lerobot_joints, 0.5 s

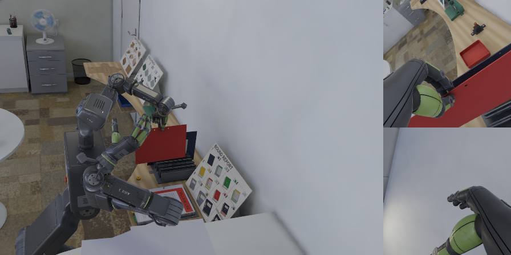R joints 101 44 28 136 70 -104 130, 139 -297 1511, 32 76 56, 75 -56 34, 96, tips 15 -12 123, 21 106 124, 4 106 125, -13 107 122, -28 104 102. L joints 136 39 -124 101 -80 108 -42, 448 290 1100, 2 -4 -100, 1 -100 4, 0, tips 15 -42 123, 23 -54 124, 6 -54 124, -10 -42 56, -22 -42 51. Torso joints 393. Base. Camera -91 -1352 2117, 35 80 -50, 93 -34 10
{"right_j1.pos": 101.4, "right_j2.pos": 44.3, "right_j3.pos": 28.3, "right_j4.pos": 136.5, "right_j5.pos": 70.2, "right_j6.pos": -103.6, "right_j7.pos": 130.2, "right_grip.pos": 100, "right_thumb_x.pos": 14.9, "right_thumb_y.pos": -12.0, "right_thumb_z.pos": 123.1, "right_index_x.pos": 21.1, "right_index_y.pos": 105.6, "right_index_z.pos": 124.2, "right_middle_x.pos": 4.0, "right_middle_y.pos": 106.3, "right_middle_z.pos": 125.3, "right_ring_x.pos": -12.5, "right_ring_y.pos": 106.7, "right_ring_z.pos": 121.6, "right_little_x.pos": -28.1, "right_little_y.pos": 104.4, "right_little_z.pos": 102.2, "left_j1.pos": 135.8, "left_j2.pos": 38.9, "left_j3.pos": -124.4, "left_j4.pos": 101.5, "left_j5.pos": -80.1, "left_j6.pos": 108.2, "left_j7.pos": -41.8, "left_grip.pos": 0, "left_thumb_x.pos": 15.3, "left_thumb_y.pos": -42.2, "left_thumb_z.pos": 122.9, "left_index_x.pos": 23.5, "left_index_y.pos": -54.2, "left_index_z.pos": 124.2, "left_middle_x.pos": 5.7, "left_middle_y.pos": -53.8, "left_middle_z.pos": 124.1, "left_ring_x.pos": -9.7, "left_ring_y.pos": -42.0, "left_ring_z.pos": 56.3, "left_little_x.pos": -22.1, "left_little_y.pos": -42.1, "left_little_z.pos": 51.2, "t1.pos": 392.9, "forward.pos": 0.0, "left.pos": 0.0, "turn_left.pos": 0.0}

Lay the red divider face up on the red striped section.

{"right_j1.pos": 101.2, "right_j2.pos": 44.2, "right_j3.pos": 28.4, "right_j4.pos": 136.6, "right_j5.pos": 70.1, "right_j6.pos": -103.7, "right_j7.pos": 130.2, "right_grip.pos": 100, "right_thumb_x.pos": 14.9, "right_thumb_y.pos": -12.0, "right_thumb_z.pos": 123.1, "right_index_x.pos": 21.1, "right_index_y.pos": 105.6, "right_index_z.pos": 124.2, "right_middle_x.pos": 3.9, "right_middle_y.pos": 106.3, "right_middle_z.pos": 125.3, "right_ring_x.pos": -12.6, "right_ring_y.pos": 106.7, "right_ring_z.pos": 121.6, "right_little_x.pos": -28.1, "right_little_y.pos": 104.3, "right_little_z.pos": 102.2, "left_j1.pos": 135.9, "left_j2.pos": 43.3, "left_j3.pos": -117.3, "left_j4.pos": 114.8, "left_j5.pos": -67.3, "left_j6.pos": 100.3, "left_j7.pos": -28.0, "left_grip.pos": 0, "left_thumb_x.pos": 17.3, "left_thumb_y.pos": -55.3, "left_thumb_z.pos": 117.6, "left_index_x.pos": 22.3, "left_index_y.pos": -48.6, "left_index_z.pos": 122.0, "left_middle_x.pos": 5.5, "left_middle_y.pos": -47.4, "left_middle_z.pos": 120.8, "left_ring_x.pos": -9.9, "left_ring_y.pos": -41.8, "left_ring_z.pos": 56.6, "left_little_x.pos": -21.8, "left_little_y.pos": -42.1, "left_little_z.pos": 51.0, "t1.pos": 393.6, "forward.pos": -0.2, "left.pos": 0.0, "turn_left.pos": 0.0}
